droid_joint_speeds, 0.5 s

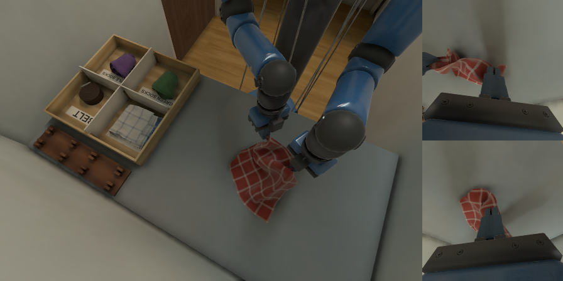R joints -43 3 106 2 -101 -11, 372 61 141, 8 11 -99, -81 59 0, 2. L joints -6 1 113 0 -114 -19, 425 179 160, 0 0 -100, 42 91 0, 2. Torso joints 748. Base. Camera 664 74 731, -30 -22 -93, -50 86 -4

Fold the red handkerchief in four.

[0.05, -0.09, -0.08, 0.00, 0.16, -0.07, 1.00, -0.08, -0.06, -0.19, 0.01, 0.24, 0.08, 1.00, 0.000, 0.000, 0.000, 0.000]
